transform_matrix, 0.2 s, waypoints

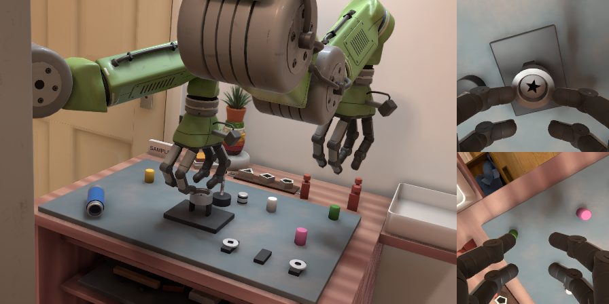R 575 -222 149, 0 0 -100, -89 45 0, 33, tips 18 -25 147, 18 25 147, -18 25 147, -18 -25 147. L 463 18 66, 0 0 -100, -96 28 0, 32, tips 18 24 130, 18 -24 131, -18 -23 131, -18 23 131. Base. Camera -316 -377 429, 87 37 -31, 42 -90 10
right matrix: -0.451 -0.892 0.000 0.575 -0.892 0.451 0.004 -0.222 -0.004 0.002 -1.000 0.149; gripper: 0.033; thumb: 0.018 -0.025 0.147; index: 0.018 0.025 0.147; middle: -0.018 0.025 0.147; ring: -0.018 -0.025 0.147
left matrix: -0.283 -0.959 0.001 0.463 -0.959 0.283 0.002 0.018 -0.002 -0.001 -1.000 0.066; gripper: 0.032; thumb: 0.018 0.024 0.130; index: 0.018 -0.024 0.131; middle: -0.018 -0.023 0.131; ring: -0.018 0.023 0.131
base: 0.000 0.000 0.000

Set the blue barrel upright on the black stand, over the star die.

right thumb: 0.018 -0.024 0.146; ring: -0.018 -0.024 0.147
left matrix: -0.282 -0.959 0.001 0.463 -0.959 0.282 0.002 0.019 -0.002 -0.001 -1.000 0.077; thumb: 0.018 0.025 0.130; middle: -0.018 -0.023 0.130; ring: -0.018 0.023 0.130
